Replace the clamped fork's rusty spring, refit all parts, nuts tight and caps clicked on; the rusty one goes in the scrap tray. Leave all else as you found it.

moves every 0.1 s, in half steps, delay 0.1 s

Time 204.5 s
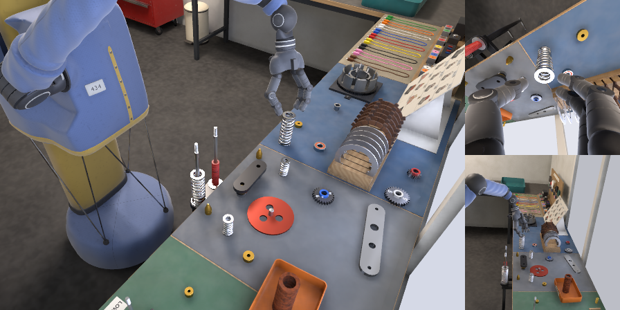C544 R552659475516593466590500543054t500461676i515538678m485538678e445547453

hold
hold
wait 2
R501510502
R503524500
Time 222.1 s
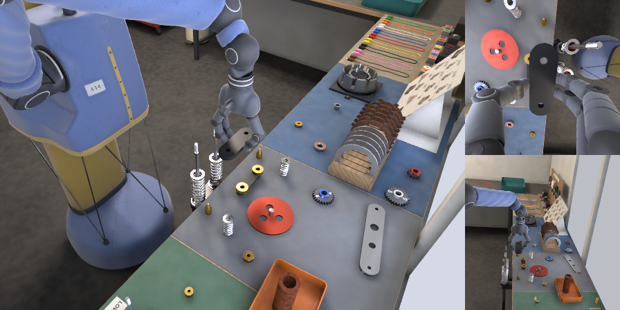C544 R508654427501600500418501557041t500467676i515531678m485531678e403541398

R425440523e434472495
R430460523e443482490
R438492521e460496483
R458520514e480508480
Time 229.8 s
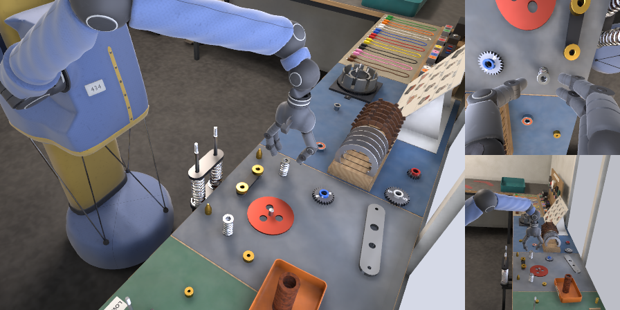C544 R549675436500600500417500556057t500459676i515539678m485539678e441558417

R498520501t500511500i500489500m500489500
R498534501t500500501i500499500m500499500
R498542501t500507499i500494499m500494499
R498540501t500503500i500497500m500497500
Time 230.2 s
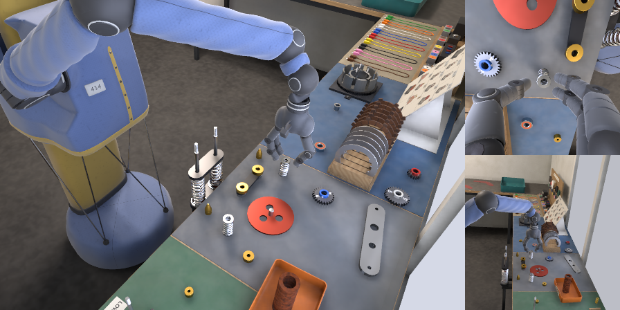C544 R549680436500600500417500556041t500467676i515531678m485531678e442561415

R498532501t500508498i500494499m500493499
R500520503t500518494i500486496m500486496
R500514503t500503500i500498500m500498500
Rt500509498i500492498m500493498
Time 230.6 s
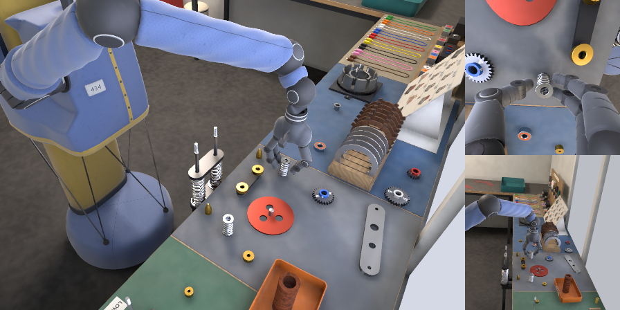C544 R549687436500600500417500556028t500475674i515525677m485525677e444565413

Rt500491504i500506503m500507503
Ri500505502
Rt500491503i500507502m500506502
Rt500497500i500503500
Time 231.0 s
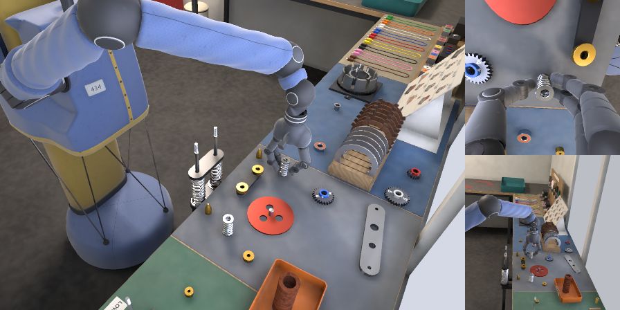C544 R549688436500600500417500556029t500474676i515525678m485525678e444566412

Ri500501500
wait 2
Rt500504500i500496500m500495500
Ri500495500
Rt500504500i500495500m500494500
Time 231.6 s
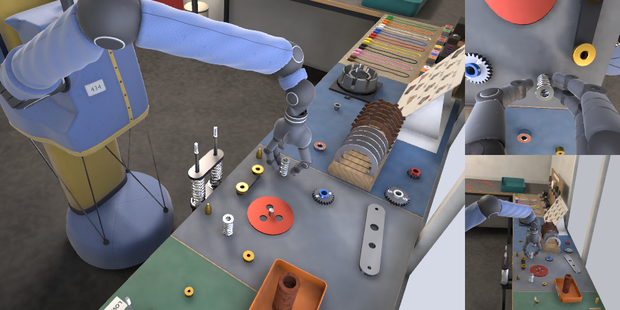C544 R549688436500600500417500556031t500472676i515527678m485526678e444566412

Rt500504500i500495500m500494500
Rt500504500i500495500m500494500
Rt500504501i500495500m500494500
Rt500504501i500495500m500494500
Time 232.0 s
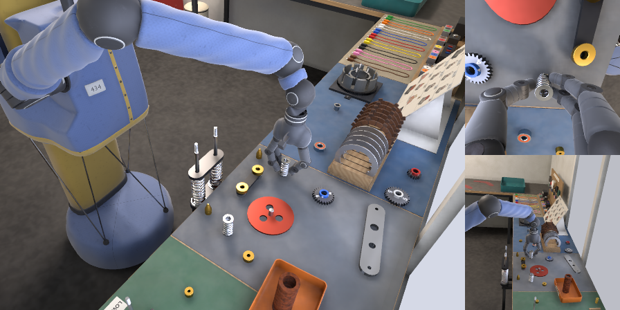C544 R549688436500600500417500556021t500477676i515521678m485519679e444566412

Rt500501500i500499500m500498500
Rt500505497i500496498m500496498
Rt500509495i500493497m500493496
R500496503t500512495i500491497m500491496
R500482503i500492497e502492509
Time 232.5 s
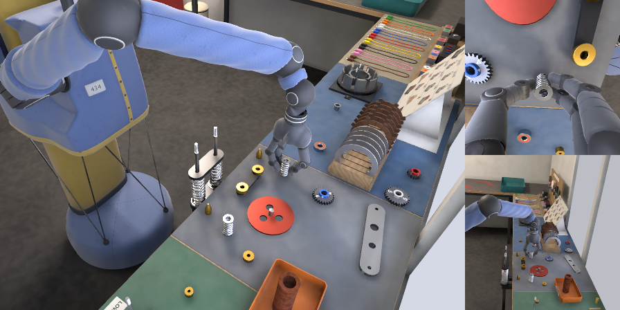C544 R549688436500600500417500556018t500478676i515519678m485517678e444566412

R497462502e495482514
R491438504e484472512
R479422506m500491497e474464509
R458418507e460456500
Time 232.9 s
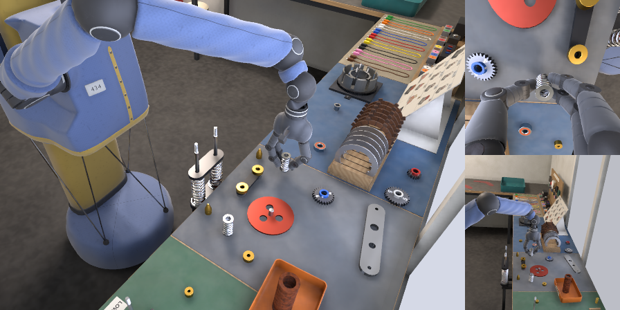C544 R548681436500600500417500556017t500479676i515519678m485517678e441561414

R438420507e446452491
R424424509e435452483
R418430511e433454480
R416432511e431456481
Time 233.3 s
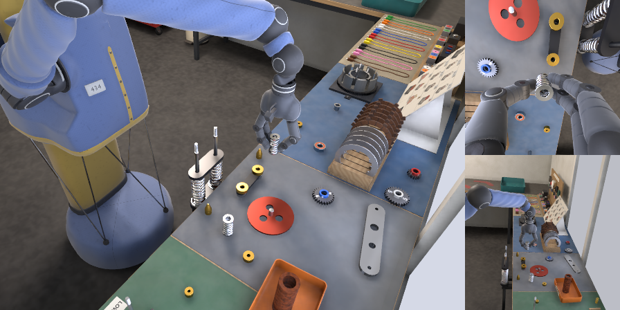C544 R536664437501600500417501556017t500479676i515519678m485517678e428549412

R416432511e428458484
R416434511e428462487
R416434511e429464488
R417434512e428466491
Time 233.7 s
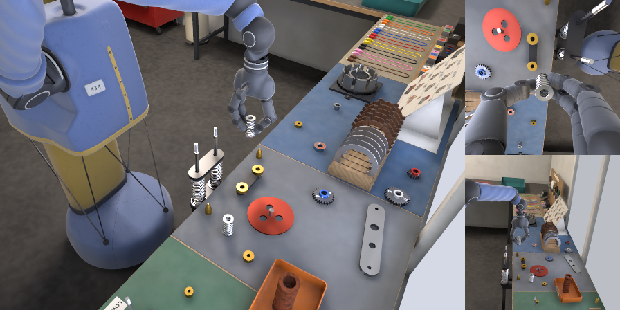C544 R517649439501600500417501556017t500479676i515519678m485517678e410539407

R418442511e431470491
R426472511
R440506507
R465528504
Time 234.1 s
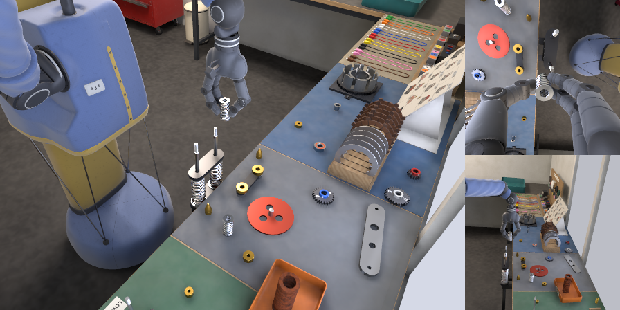C544 R499639441501600500417501556017t500479676i515519678m485517678e393533404

R488532504
R499518506
hold
R498496504
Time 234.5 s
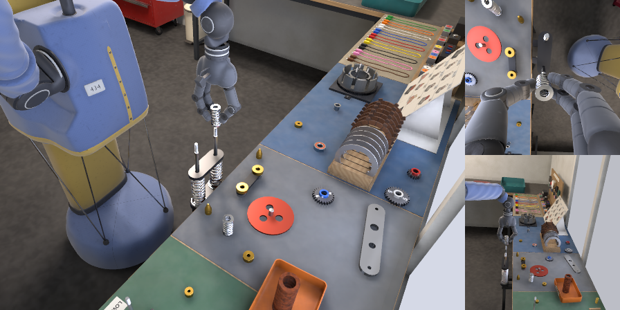C544 R495645441500600500417500556017t500479676i515519678m485517678e392535400

hold
hold
R500502503
R498506501500502503500
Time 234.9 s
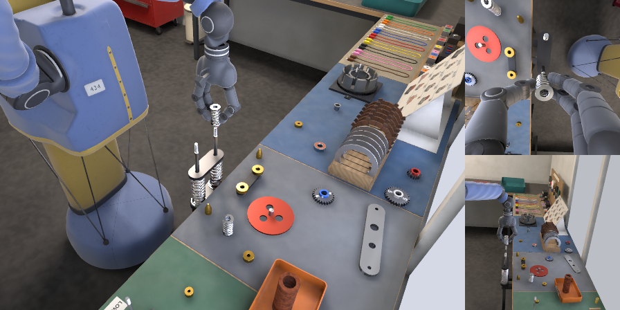C544 R495645441500600500417500556017t500479676i515519678m485517678e392535400

R497506502
R498506504498500501500
R498506504
R500506503
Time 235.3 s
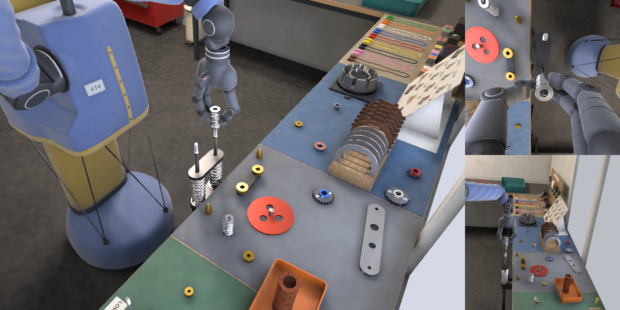C544 R495647441499600500418499557017t500479676i515519678m485517678e394536400

R500506503
R500506503
R500504503
hold
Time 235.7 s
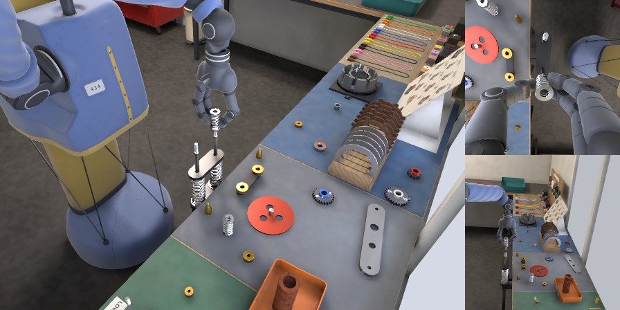C544 R495649441499600499418499557017t500479676i515519678m485517678e394536399

hold
hold
R500510503
R500526503e510510493
R500546503
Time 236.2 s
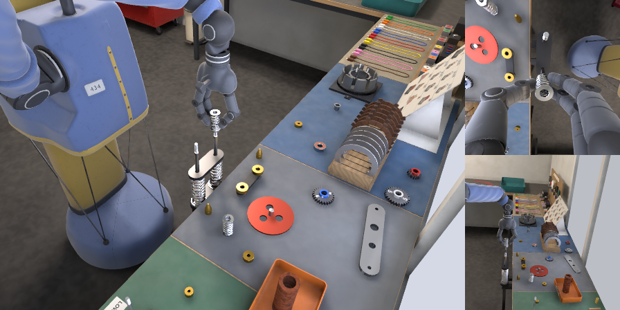C544 R495650441499600499418499557017t500479676i515519678m485517678e395537398

R500558503
R498564501
R498564501e526530478
R498556501e522526483
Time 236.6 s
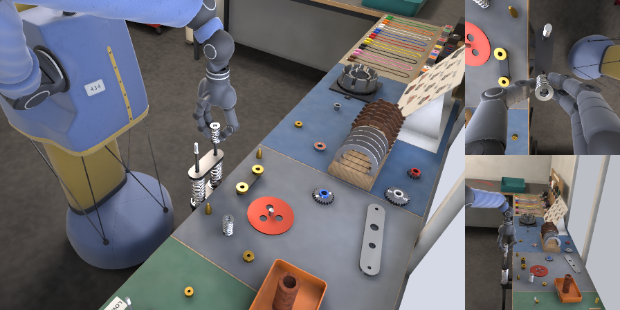C544 R495662441499600500418499557017t500479676i515519678m485517678e400542395

R497544502e519522486
R498528501
R498516501
R498506501
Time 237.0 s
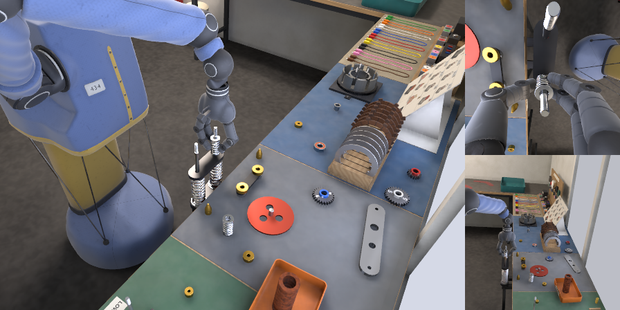C544 R495673441499600500418499557017t500479676i515519678m485517678e404546392

hold
R498496501
hold
Rt500508497i500494498m500494498
Rt500503499i500498499m500498499
Rt500499500i500501500m500501500
Rt500498500i500502500m500502500
Rt500497500i500503500m500503500
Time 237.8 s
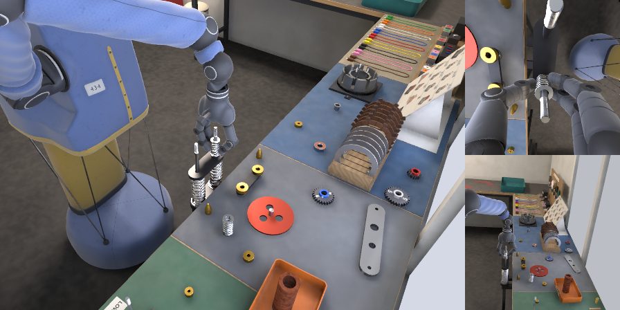C544 R495674441499600500418499557019t500478676i515519678m485518678e404547392

Rt500496500i500504500m500504500
Rt500494500i500506500m500509500
Rt500497500i500505500m500507500
Rt500498500i500504500
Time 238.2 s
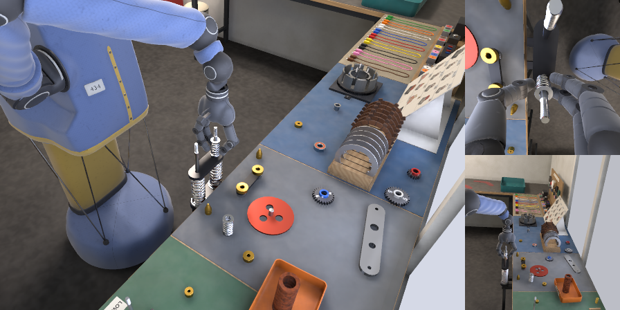C544 R494674441499600500418499557028t500473676i515523678m485523678e404547392

Rm500501500
R500496503
R500482503
R500464503
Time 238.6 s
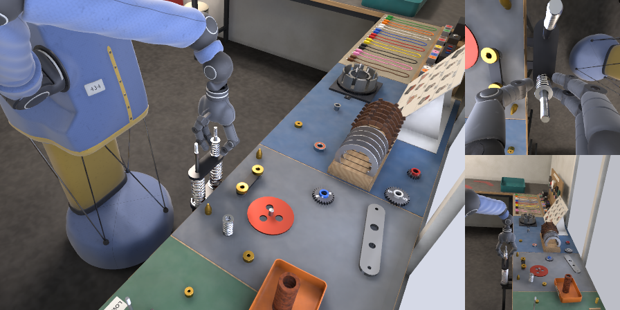C544 R495674441499600500418499557034t500471676i515527678m485528678e404547392

R498440504
R499422506e471468522
R500414503e469464528
R501414502e472466526
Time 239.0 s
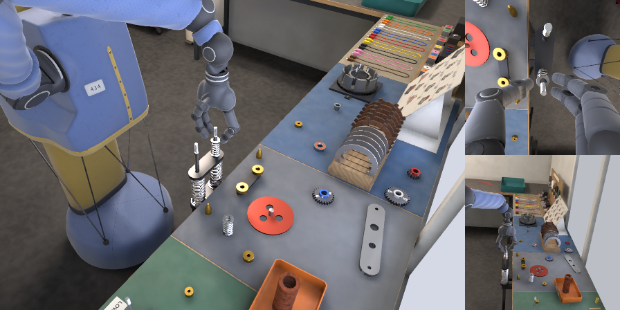C544 R494660441499600500418500557034t500471676i515527678m485528678e399542395

R503416490e472470523
R504428475e474476519
R511462447e484492502
R515498424e495508484
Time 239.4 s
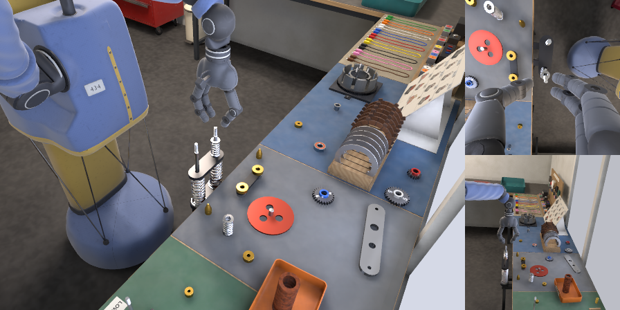C544 R495643437499600500418500557034t500471676i515527678m485528678e392535400

R516524411e501520472
R515534406e505530464
R516536408499500498500e509548446
R516534408e509550446
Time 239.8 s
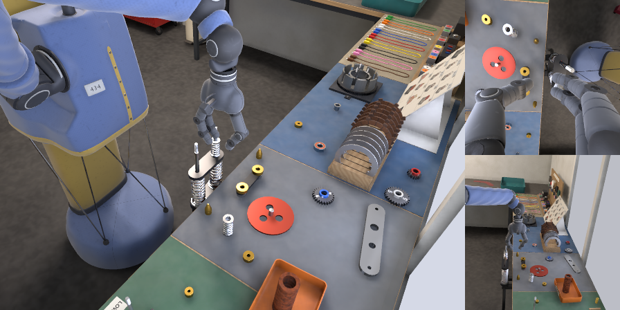C544 R499649416499600500418499557034t500471676i515527678m485528678e392538395

R515536406e510538460
R515536409e511530472
R516538411e512530473
R515542414e516546461
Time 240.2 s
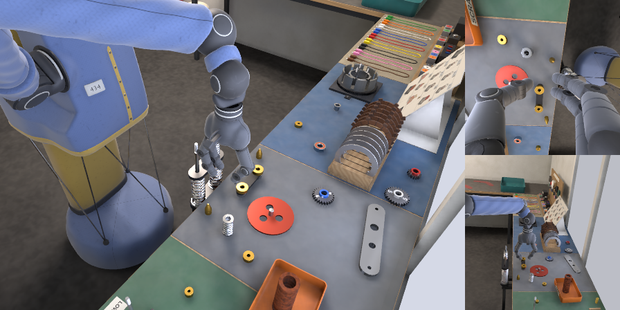C544 R502658395499600501418499557034t500471676i515527678m485528678e393547385

R513554428499500498500e516562448
R509566448
R504558475
R502536496
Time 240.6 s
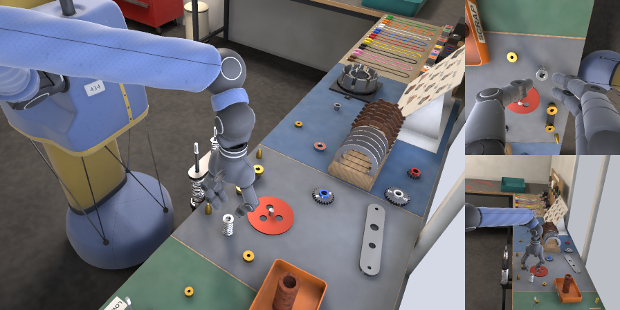C544 R505671380499600501418499557034t500471676i515527678m485528678e397558377

R498516504
hold
hold
hold
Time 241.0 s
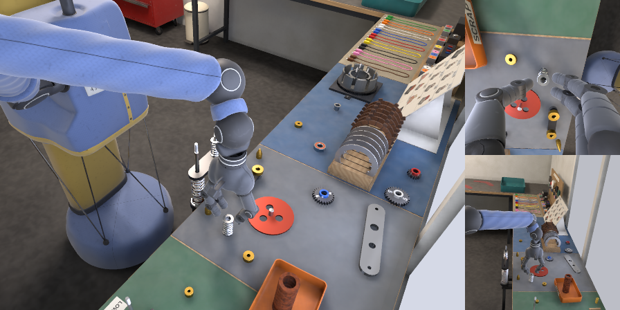C544 R505675380500600500418500557034t500471676i515527678m485528678e397560375

hold
R500508503
R500520503
R500534503
R500540503499500498500e508540474
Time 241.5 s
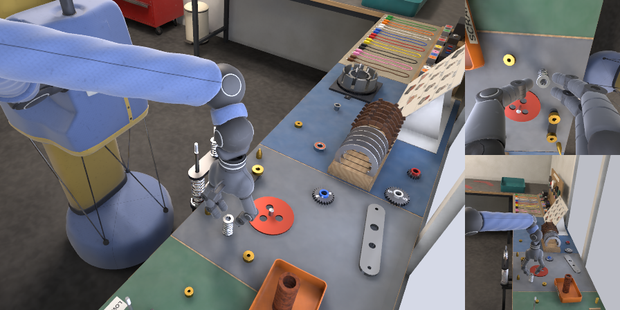C544 R505678380499600500418499557034t500471676i515527678m485528678e398562374

R500538503e508550467
R498530501e506540475
R500522503
R501512504
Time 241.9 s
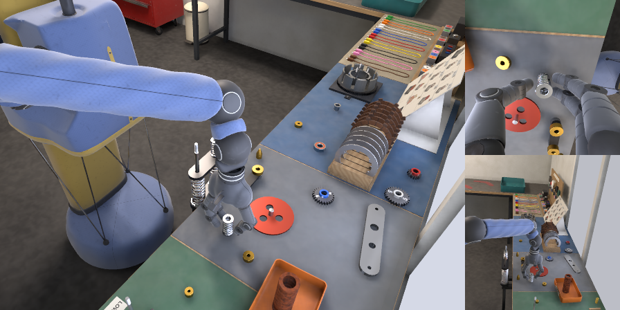C544 R505687380500600500418500557034t500471676i515527678m485528678e399570368

R500506503
hold
hold
hold
hold
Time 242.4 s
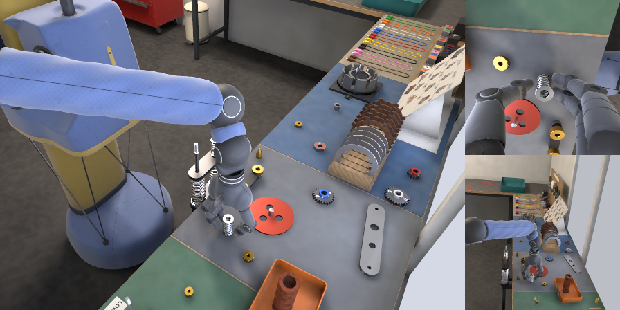C544 R505688380500600500418500557034t500471676i515527678m485528678e399571368

Rt500504500i500496500m500495500
hold
Ri500496500m500495500
Rt500504500i500496500m500495500
Rt500504500i500496500m500495500
Ri500496501m500495500
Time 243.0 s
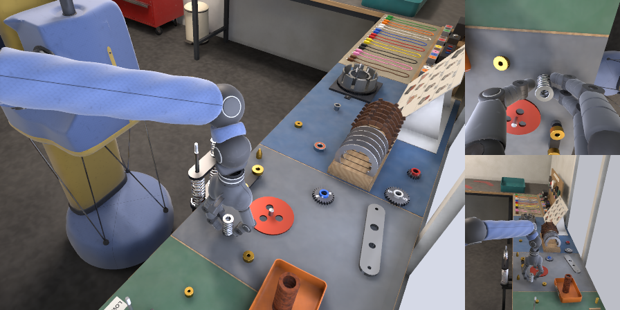C544 R505688380500600500418500557025t500476676i515523678m485522678e399571368

Rt500504500i500496500m500499499
Rt500499500i500495500m500500499
Rt500501500i500499499m500498499
Rt500504499i500496499m500494499
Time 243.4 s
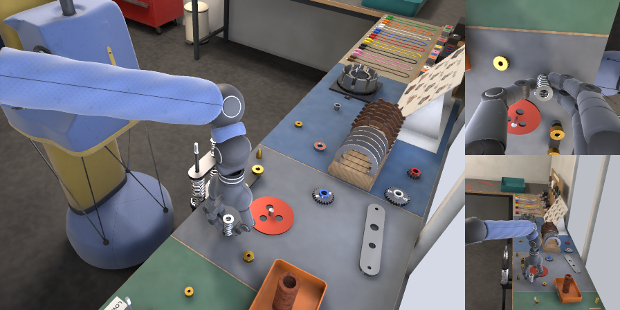C544 R505688380500600500418500557020t500478677i515520679m485521678e399571368

Rt500509497i500494498m500491498
Rm500493498
R500488503t500509497i500494498m500493498
R500474503
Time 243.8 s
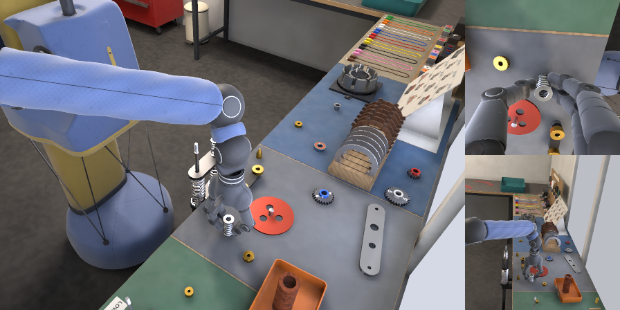C544 R505688380500600500418500557018t500478676i515518678m485518678e399571368

R498454507i500494498
R495432514
R488420524t500510496i500493497m500492497e486462521
R478418541t500511496i500492497m500491497e480458523
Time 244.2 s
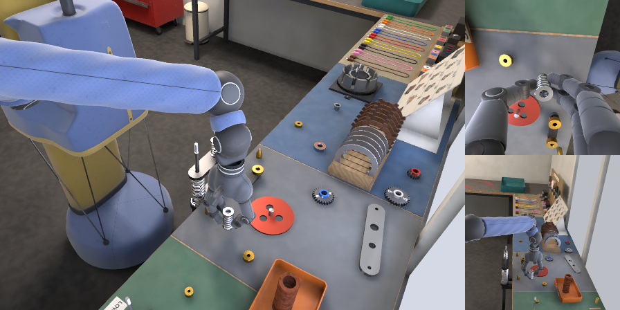C544 R504679381500600500418500557017t500479676i515518678m485519678e397567370

R472420556m500490497e476460521
R466426565t500511496
R464430569
R464432569e474452532
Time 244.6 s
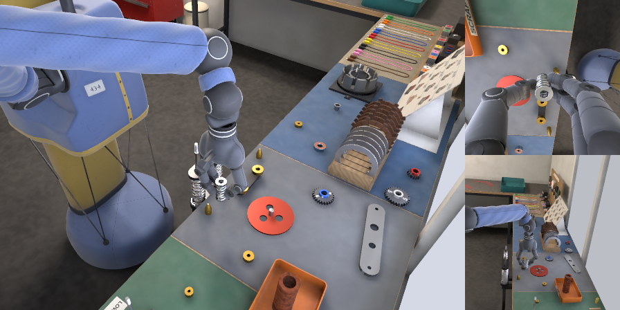C544 R499662392501600499418501557017t500479676i515518678m485518678e390557374

R464432572e469436546
R462430573e470448540
R463432570e473464528
R463436568e475470524
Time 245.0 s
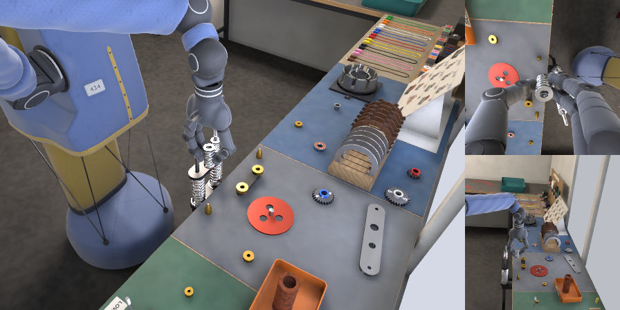C544 R491648407501600499418501557017t500479676i515518678m485518678e383545382

R468458561
R472492556
R481518542
R490530520
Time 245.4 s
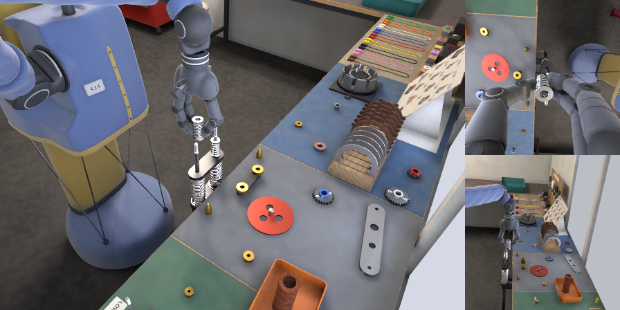C544 R483639420501600499418501557017t500479676i515518678m485518678e378540386

R496524505
R500510503
hold
hold
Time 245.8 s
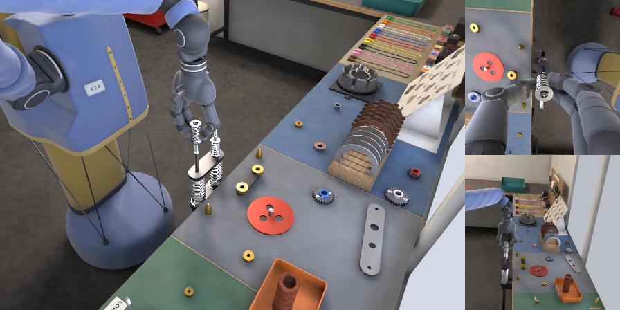C544 R482645422500600500418500557017t500479676i515518678m485518678e379543384

hold
R498500501
R498502501
R497504502
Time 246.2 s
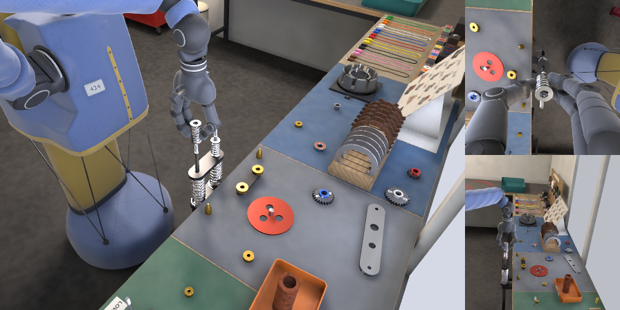C544 R482645423500600500418500557017t500479676i515518678m485518678e379543383

R497506502
R498506501
R500506503
R500506503
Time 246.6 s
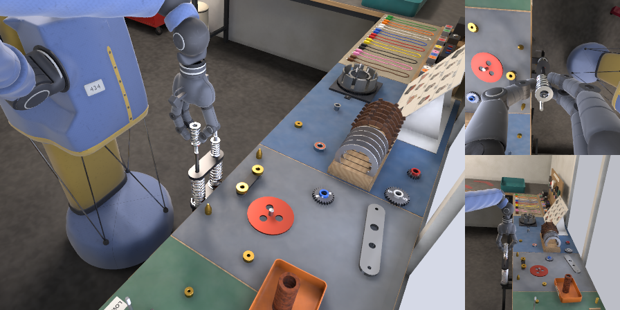C544 R482647422500600500418500557017t500479676i515518678m485518678e379544382

R500506503
hold
hold
hold
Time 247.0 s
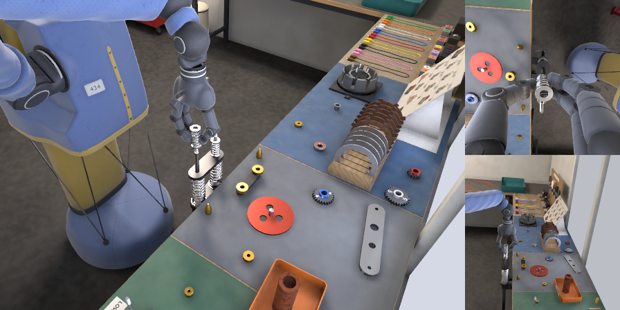C544 R482648422500600500418500557017t500479676i515518678m485518678e380545382

R500510503e502506496
R500528503e507512490
R500546503e514522482
R500558503e518530477
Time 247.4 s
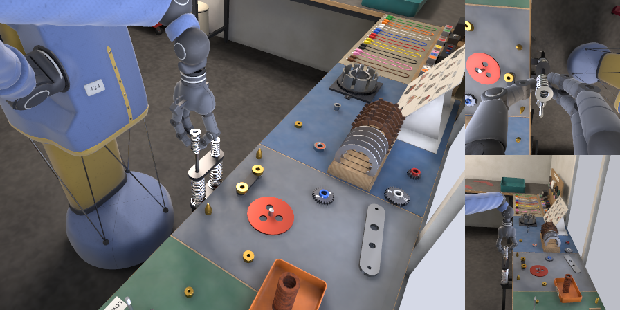C544 R482653422500600500418500557017t500479676i515518678m485518678e381546381

R497564502e519534476
R498562501e519532476
R498556501e519530478
R498544501e514526482
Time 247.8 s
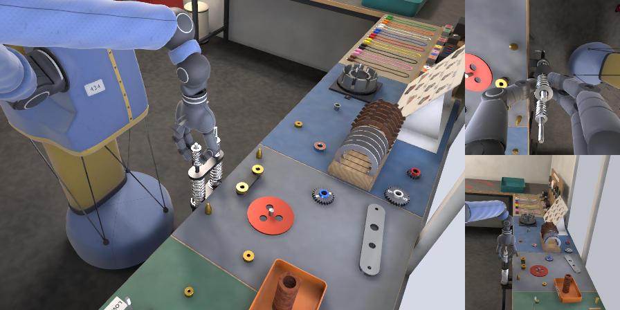C544 R482667422500600500418500557017t500479676i515518678m485518678e385552377

R498528501e509520488
R498516501e504512492
hold
hold
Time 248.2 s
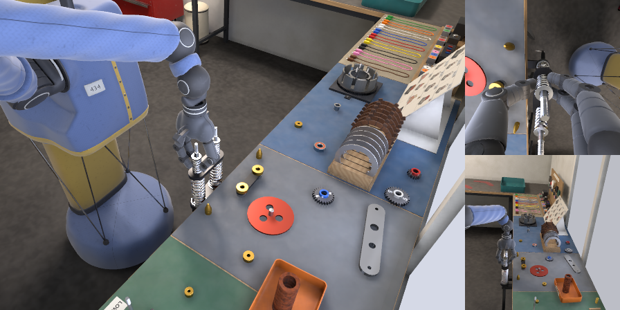C544 R482674422500600500418500557017t500479676i515518678m485518678e387555375

hold
Rt500506498i500496499m500495498
Rt500501500i500499500m500499500
Rt500498500i500502500m500502500
Rt500497500i500503500m500503500
Rt500496500i500504500m500504500
R500498503t500492500i500509500m500509500
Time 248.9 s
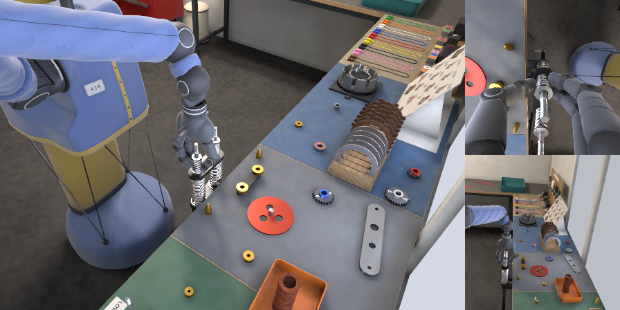C544 R482674422500600500418500557022t500476676i515520678m485521679e387555375

Rt500492500i500510500m500510500
hold
Rm500504499
hold
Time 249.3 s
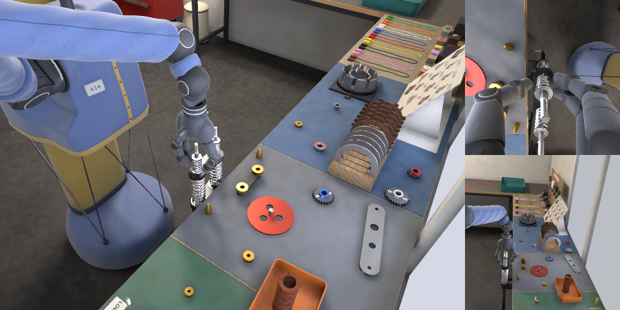C544 R482674422500600500418500557040t500468677i515530678m485531679e387555375

R500488503
R500474503
R500452503
R500430503
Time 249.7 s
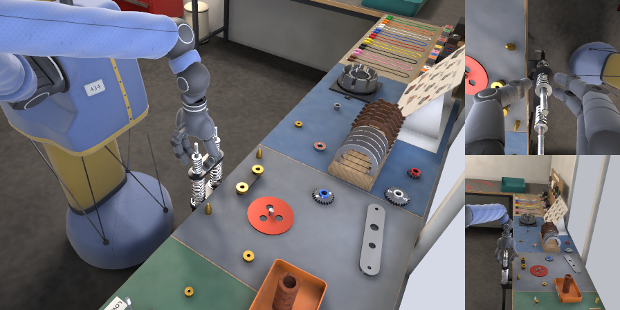C544 R482670422500600500418500557041t500468676i515531678m485531678e387554375

R500416503e475466524
R501412504e476462528
R509416506500502500500m500499500e488466531
R524424509500504500500e505470534
